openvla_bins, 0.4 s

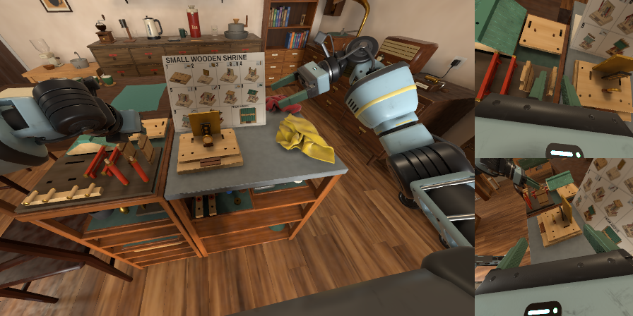R 124 -192 475, -90 32 31, -2 -71 70, 110. L -305 -80 476, -12 2 99, 98 -13 12, 30. Base. Head -10 46. Camera 1236, 0 -69 -72

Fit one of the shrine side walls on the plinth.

128 128 128 128 128 128 255 128 140 148 128 128 128 69 128 128 128 128 128
